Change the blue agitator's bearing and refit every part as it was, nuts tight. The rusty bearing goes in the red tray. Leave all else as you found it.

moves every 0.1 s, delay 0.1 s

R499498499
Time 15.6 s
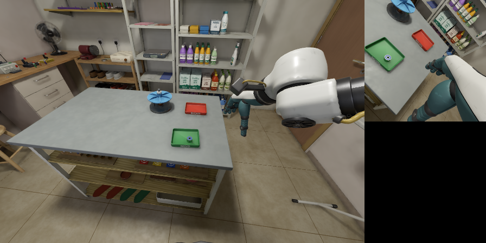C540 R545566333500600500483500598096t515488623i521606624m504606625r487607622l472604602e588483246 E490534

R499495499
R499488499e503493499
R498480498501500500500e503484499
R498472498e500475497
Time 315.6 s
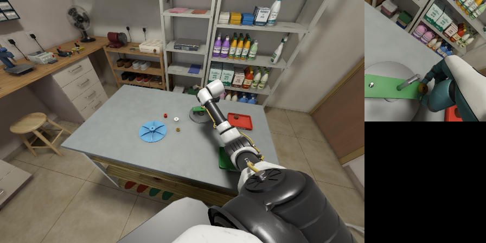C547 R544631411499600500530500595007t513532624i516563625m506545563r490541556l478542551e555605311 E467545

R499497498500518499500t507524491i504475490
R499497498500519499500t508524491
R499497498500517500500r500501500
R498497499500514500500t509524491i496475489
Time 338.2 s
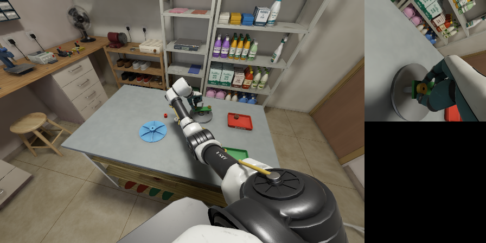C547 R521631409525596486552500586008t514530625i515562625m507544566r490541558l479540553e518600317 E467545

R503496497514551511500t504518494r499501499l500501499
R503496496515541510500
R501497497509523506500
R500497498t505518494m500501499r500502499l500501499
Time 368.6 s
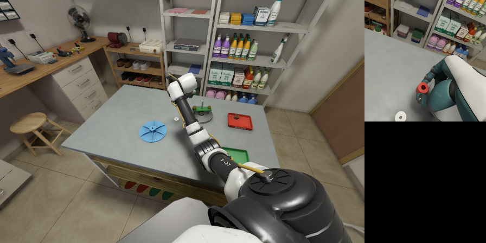C547 R501614407473596512538499593007t516530624i516561625m506545563r490541557l478542551e528608312 E467545

R554488503
R553494502
R545497502
R534497501
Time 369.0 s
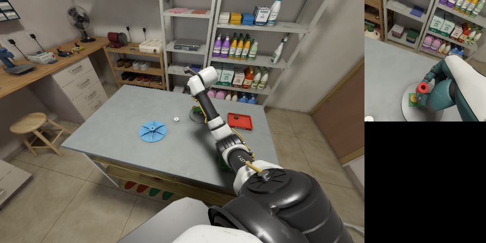C547 R523609409473596511538500593007t516530624i516561625m506545563r490543556l478542551e550604314 E467545

R520498500
R508498500
hold
R499498499
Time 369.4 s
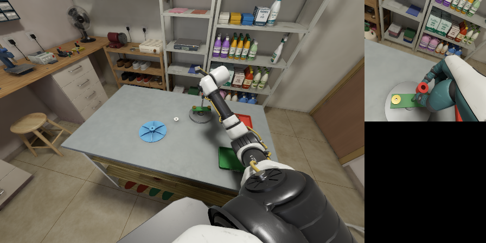C547 R532609410473596511538500593007t516530624i516561625m506545563r490543556l478542551e561600313 E467545

hold
R500499498
R500502498
R499505498
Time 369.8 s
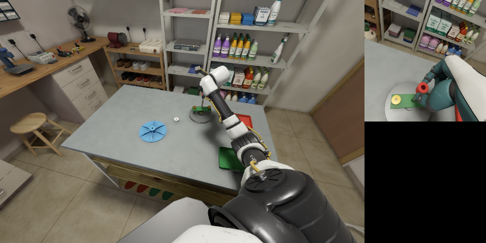C547 R533609410473596511538500593007t516530624i516561625m506545563r490543556l478542551e561600313 E467545

R499509499
R499511499
R500515498
R500519498
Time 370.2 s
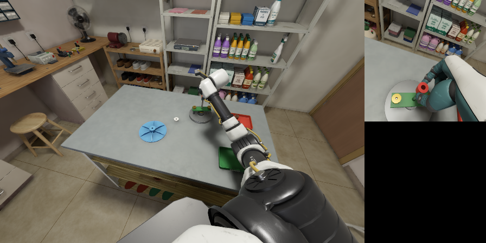C547 R532613410473596511537500593007t516530624i516561625m506545563r490543556l478542551e561602312 E467545

R500522498
R500524499
R500525499
R499523499
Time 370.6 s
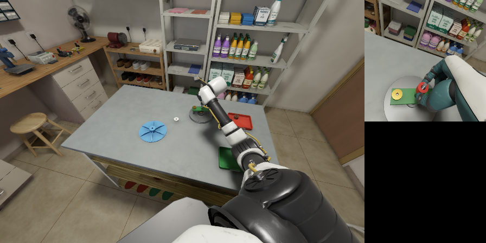C547 R533622410473596511537500593007t516531624i516561625m506545563r490543556l478542551e561605309 E467545

R500518498
R499511498
R500505499
hold
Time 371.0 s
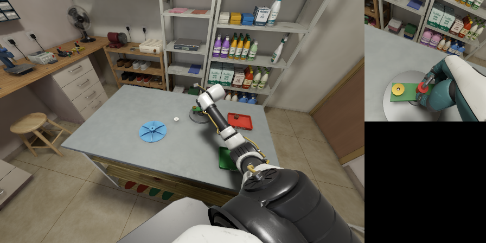C547 R533630410473596511537500593007t516531624i516561625m506545563r490543556l478542551e560607307 E467545

hold
hold
R499498499500499500500t500506498i501494498
R499498499500498500500t499500500i500499500
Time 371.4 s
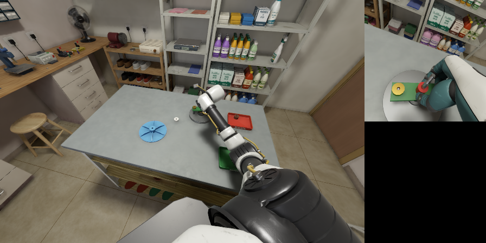C547 R533631410473596511537500593007t516531624i516561625m506545563r490543556l478542551e560608307 E467545

R499498498500499500500t500498500i500502500
R500497498500501500500t500496500i500504500
R500496498t500490500i500511500m500500502r500499502l500499501
R499492499t500486500i500515500m500497504r500500504l501497503
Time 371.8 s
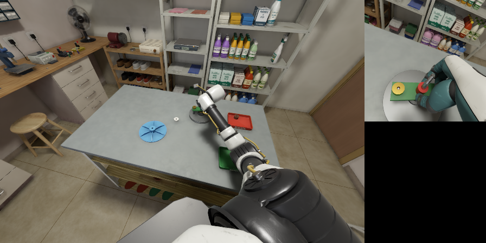C547 R533631410473596511537500593012t516527624i516564625m506545563r490543556l478542551e560607307 E467545

R499485499i499512500m500500507r500499504l501498505
R499476499t499494500m500500506r500498506l500499503
R500463499m500500506r500498505l500500502
R498454498m500500505r500499504l500501503
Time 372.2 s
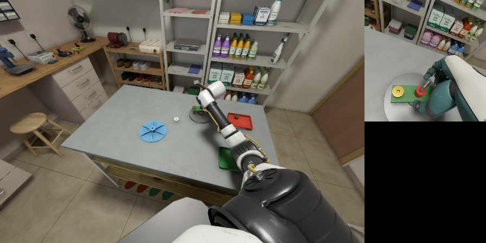C547 R532624410473596511537500593031t515515624i515578625m506544570r490541562l478539555e561606308 E467545

R489458494500497500500
R477471488500493500500r500500502l500500503
R464491483500488500500
R456507479500484500500
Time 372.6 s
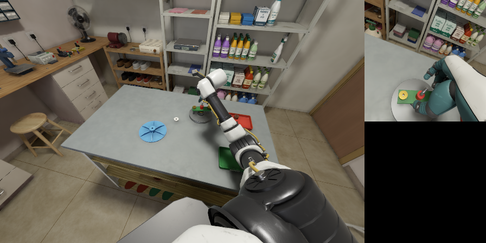C547 R527610407472596510531500595031t515515624i515578625m506544574r490540566l478539559e559602312 E467545

R453516477500483500500l501500501
R453517477500483500500
R452518477500482500500
R451517477500482500500
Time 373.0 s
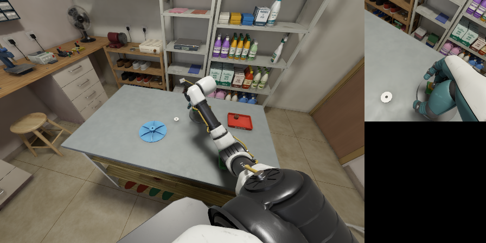C547 R508617398471596503508500600031t515515624i515578625m506544574r490540566l479539560e550610308 E467545

R452517478500482500500
R452517478500482500500
R452517477500483500500
R452517477500483500500
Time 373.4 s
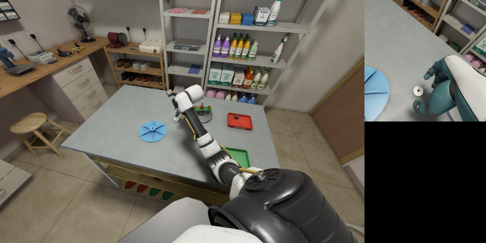C547 R489625389472596495483500599031t515515624i515578625m506544574r490540566l479539560e537616303 E467545

R452517477500482500500
R452517477500482500500
R454517478500483501500
R457515479500485501500
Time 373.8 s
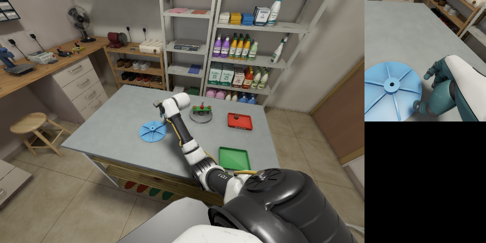C547 R470632380474596488460500591031t515515624i515578625m506544574r490540566l479539560e523619297 E467545

R466511483500488500500
R476507488500491500500
R488503494
R496500497
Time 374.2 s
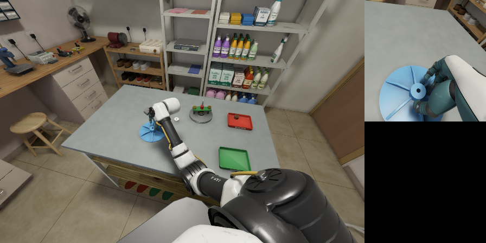C547 R457637374476596484446500584031t515515624i515578625m506544574r490540566l479539560e513619293 E467545

hold
hold
hold
R499507499500498500500t500503500i500497500
R499515500500497500500t501508499i501493499m500500498r500500498l500500498
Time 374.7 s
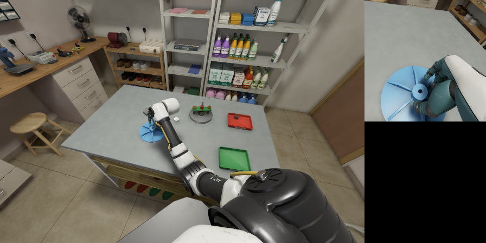C547 R457638374476596484445500584031t515515624i515578625m506544574r490540566l479539560e512619293 E467545

R500518500t500503500i500498500m500499500r500500499l500499500
R500514500500499500500t500499500m500500501r500500501
R500508499500499500500i500503501r500500501l500500501
Rt500499500
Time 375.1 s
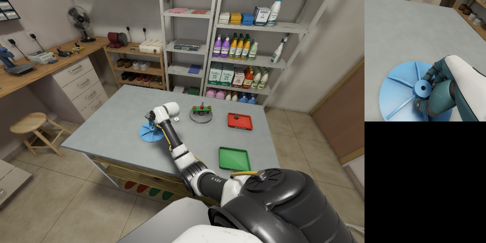C547 R457645374476596483443500582026t515518624i515575625m506543574r490540566l479538559e513619293 E467545

R500498499
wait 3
Rt500506500i500494500
Rt500512500i500488500
Rt500512500i500488500
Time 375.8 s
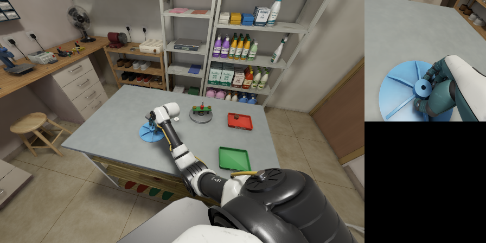C547 R457645375476596483443500582023t515520624i515574626m506544574r490540566l479539560e514619293 E467545

Rt500502500i500499500
Rt500506498i501492497m500500498r500500499l500500499
Rt501514496i502484495m500500497r500500497l501500497
Rt502520494i503479493m500500497
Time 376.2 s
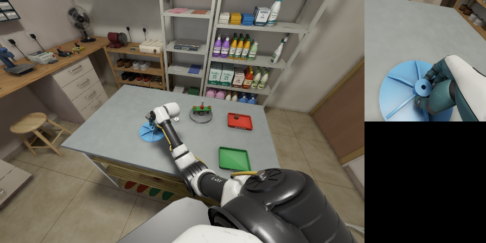C547 R457645375476596483443500582018t515524624i515569625m506544573r490540566l479539559e514619293 E467545

Ri503481494m500500497r500500497l501501497
R500496499t502521494i503479494m500500497r500500497l501500497
R501488499m500500497
R504478501m500500497r500500497l500500498
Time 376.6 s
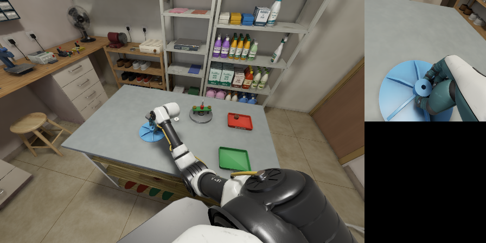C547 R457645374476596483443500582016t515525624i516568625m506544569r490540561l479539555e514619293 E467545

R515469507
R527465512m500500497r500501497l500500498
R536464516500501500500
R539464517m500500497r500501498l500501498
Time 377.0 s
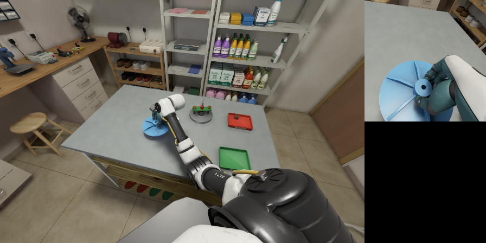C547 R465633378476596483443500582016t515525624i516568625m506544566r490541559l479539553e518617298 E467545

R541463518
R541463518m500501498r499501499
R540464518
R541466518500501500500t503521494m500501499r499501499l500501499
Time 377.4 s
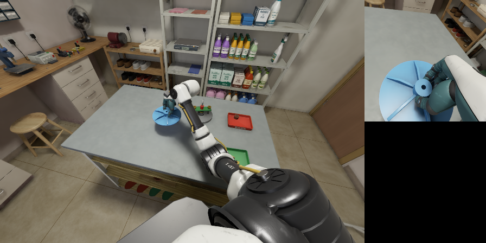C547 R481619386476596483443500582017t515525624i516568625m506545563r490542557l479541552e532612308 E467545

R543471519
R546476520
R548483521
R550488522500501500500
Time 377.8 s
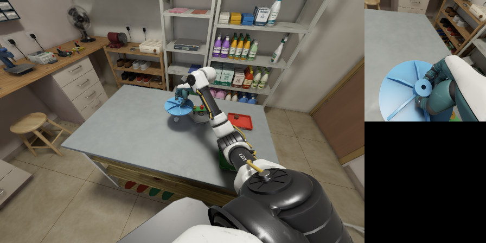C547 R498609394476596483444500583017t515525624i516568625m506545563r490542556l478541551e548602316 E467545

R550493522
R550496522
R548498521501501500500
R545498520
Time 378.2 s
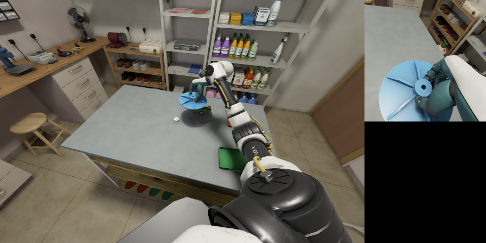C547 R518608404476596483445501583017t515525624i516568625m506545563r490542556l478541551e561592319 E467545

R536498515
R525497510
R512497504
hold
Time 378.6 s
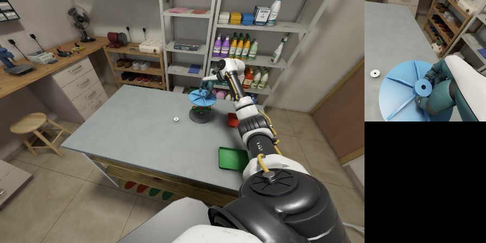C547 R532608410475596484445500584017t515525624i516568625m506545563r490542556l478541551e564586322 E467545

hold
hold
R500502498
R500506498
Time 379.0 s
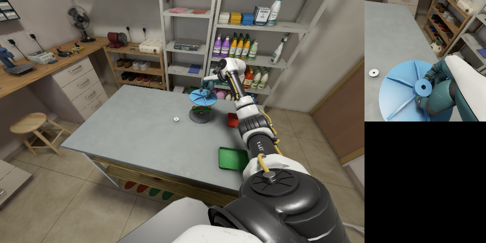C547 R532608410476596484445500584017t515525624i516568625m506545563r490542556l478541551e565585322 E467545

R500509498
R500511498
R499515498
R499519498
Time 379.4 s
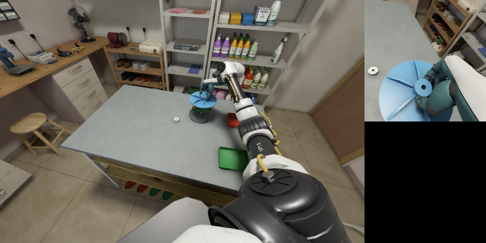C547 R532613410476596484445500584017t515525624i516568625m506545563r490542556l478541551e565586321 E467545

R500521498
R500520498
R500516498
R499511498
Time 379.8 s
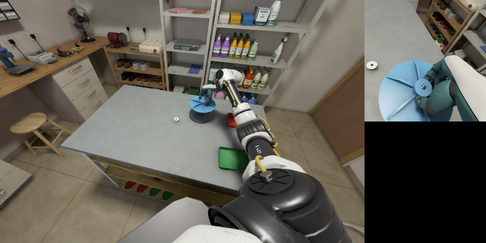C547 R532622410476596484445500584017t515525624i516568625m506545563r490542556l478541551e564589320 E467545

hold
R500500498
hold
hold
R500499498500499500500t502516496i501484496r500501500
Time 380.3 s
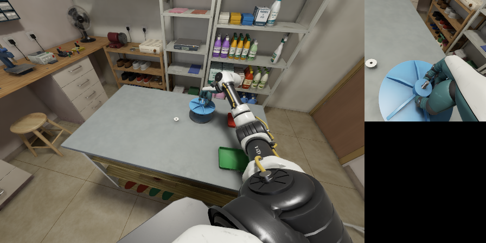C547 R532624410476596484445500584017t516525624i516568625m506545563r490542556l478541551e564590319 E467545

Rt501505499i501495499
Rt500499500i500501500r500499500
R499498499500501500500t500497500i501503500r500499500
R499496499t499495500i500505500
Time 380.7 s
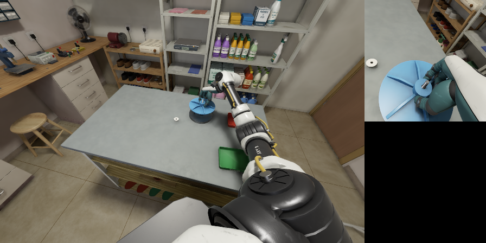C547 R532624410476596484445500583019t516523624i516570626m506545563r490542556l478541551e564590320 E467545

R499493498t499493500i500507500m500499505r500499504l500499503
R500485498t499495500i499505500m500498507
R499476498t500498500m500498507r500499507l501498506
R497464498m500500506l500500504
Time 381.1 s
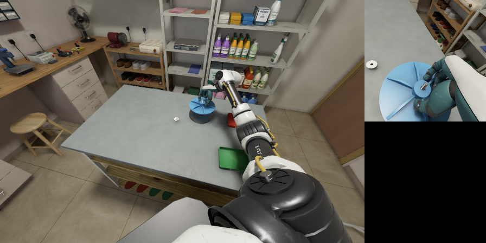C547 R532621410475596484445500584028t515517624i515577626m506544568r490541560l478540553e564590319 E467545

R492458496500500499500m500500504r500500504l500500503
R475468490502500497500m500500503r500500502l500500502
R458485485503500495500r500500502
R448503482504500494500
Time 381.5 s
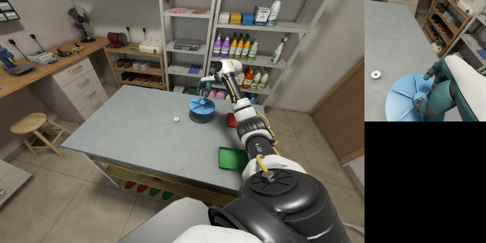C547 R526608408478597486445500584028t515517624i515577626m506543573r490540565l478540558e563587321 E467545

R449512483504500493500l501500501
R455525485504500493500
R462535486504500493500
R468541488504500494500
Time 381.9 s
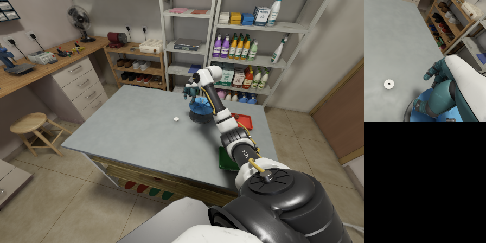C547 R508615403487599491446500584027t515517624i515577626m506543574r490540566l479540559e551599318 E467545

R470543488505500494500
R472542489505500493500
R474539490504500494500l500499501
R478531492503500495500
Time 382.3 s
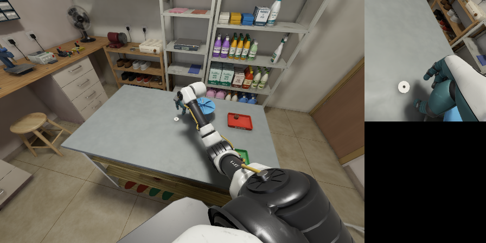C547 R496633399496600497446500584027t515517624i515577626m506543574r490540566l479540559e538610310 E467545

R485521494502500496500
R492509496
R498502498
hold
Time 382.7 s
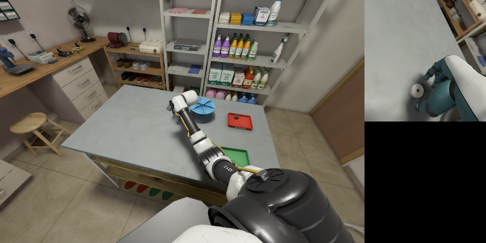C547 R491641397501600499446501584027t515517624i515577626m506543574r490540566l479539560e530614305 E467545

hold
hold
hold
R499505499i500499500
R499512499501500500500t500506499i501494499l500501499
